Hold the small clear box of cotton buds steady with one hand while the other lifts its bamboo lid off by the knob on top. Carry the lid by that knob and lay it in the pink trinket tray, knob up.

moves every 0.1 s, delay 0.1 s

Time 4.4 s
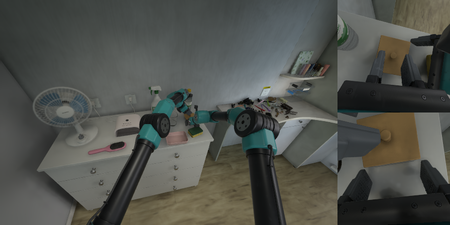C537 R546672445487579560598500521094 L544655458564575518527500404033

R499502504 L510510502
R500501502500500500490 L508509502
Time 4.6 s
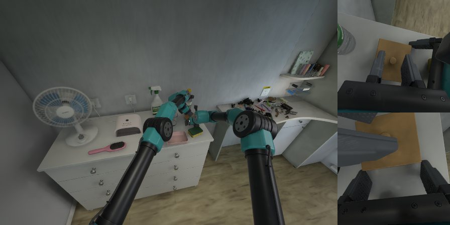C537 R546672446487579560598500521094 L546657458564575518527500404033

L506507502
L504505501
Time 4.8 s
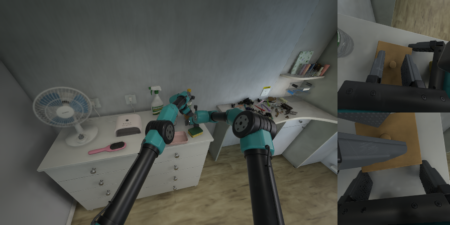C537 R546672446487579560598500521088 L547658459564575518527500404033

hold
hold
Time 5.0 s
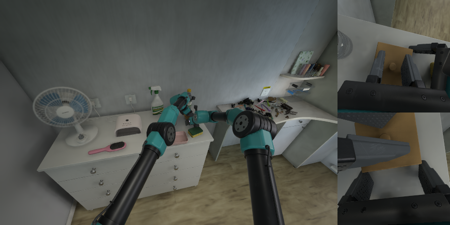C537 R546672446487579560598500521088 L548659459564575518527500404033

R500500500500500500494 L500501500500500500467
hold
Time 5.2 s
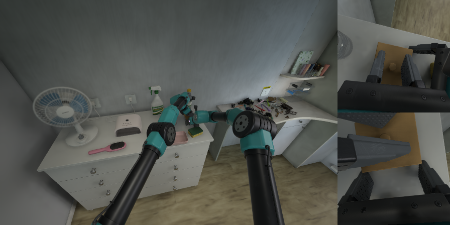C537 R546672446487579560598500521088 L548659459564574518527500404030

hold
hold
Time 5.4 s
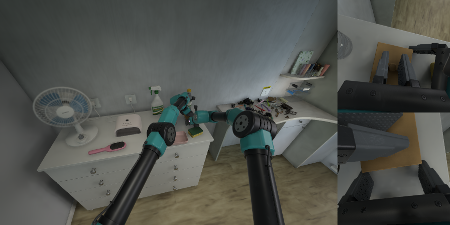C537 R546672446487579560598500521087 L548659459564574518527500404014

hold
hold
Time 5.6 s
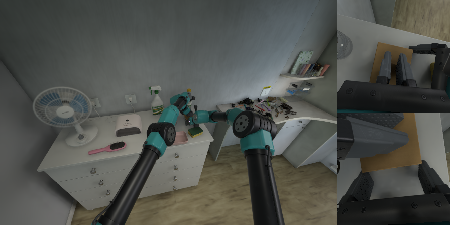C537 R546672446487579560598500521087 L548659459564574518527500404013

L500499501
L500497501
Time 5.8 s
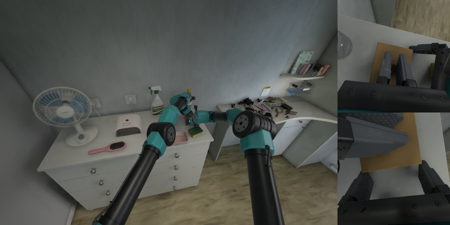C537 R546672446487579560598500521087 L548659459564574518527500404013

L499495500
L497490500
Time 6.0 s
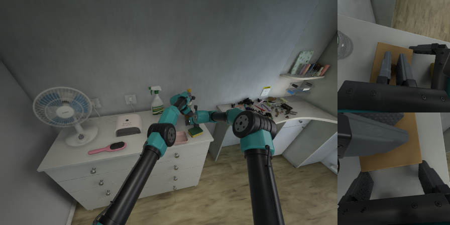C537 R546672446487579560598500521087 L548658459564574518527500404013

L493487501
L488484502
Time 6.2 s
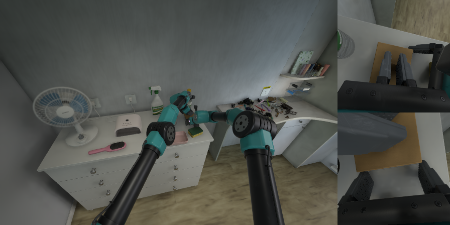C537 R546672446487579560598500521087 L546655459564574518527500404013

L483482503
L482482503
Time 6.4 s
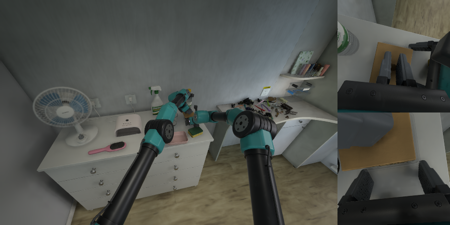C537 R546672446487579560598500521087 L543651460564574518527500404013

L483484503
L487488502
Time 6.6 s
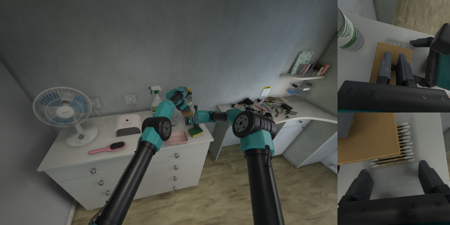C537 R546672446487579560598500521087 L539648461564574518527500404013

L491493501
L496497501
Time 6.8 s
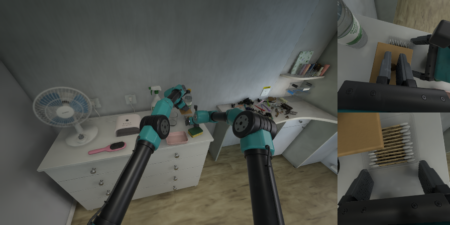C537 R546672446487579560598500521087 L537646461564574518527500404013

hold
hold
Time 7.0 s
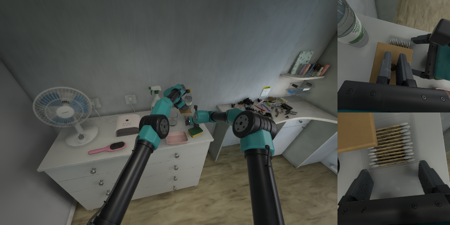C537 R546672446487579560598500521087 L536646461564575518527500404013

hold
R500500500500500500510 L500499499
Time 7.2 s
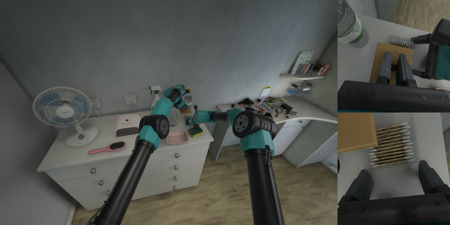C537 R546672446487579560598500521087 L537646461564575518527500404013

L501499498
L502498497
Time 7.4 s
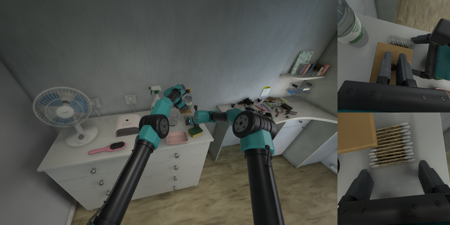C537 R546672446487579560598500521092 L537646461564574518527500404013

R500499500 L502498495
R500494498 L503496493
